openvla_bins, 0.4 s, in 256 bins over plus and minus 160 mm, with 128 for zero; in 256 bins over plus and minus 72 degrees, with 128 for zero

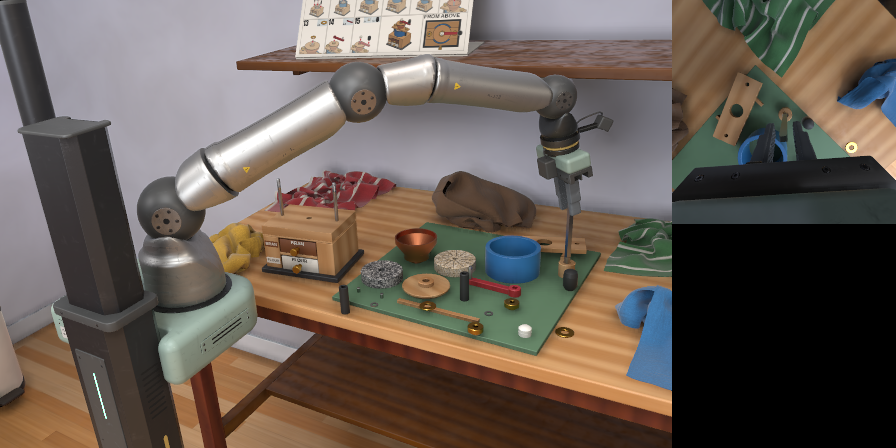R 453 -36 1240, 28 86 43, 25 36 -90, 23. Base. Camera 649, -8 -92 -39

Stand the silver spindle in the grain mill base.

128 128 128 128 128 128 1 128 128 128
